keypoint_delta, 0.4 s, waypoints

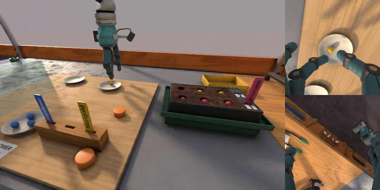R 516 -16 -196, 0 100 0, -89 0 -46, 126, tips 0 -75 146, 12 74 147, -12 74 147. L -106 146 429, 0 100 0, -2 0 -100, 41, tips 0 16 146, 12 -69 147, -12 -14 147. Base. Head 18 29. Camera 208, 0 48 88, 100 0 0

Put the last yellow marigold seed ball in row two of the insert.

R500500500t500500500i500500500m500500500 L497506506523501499477501501t500500500i500501500m500500500 B500500500 E500500
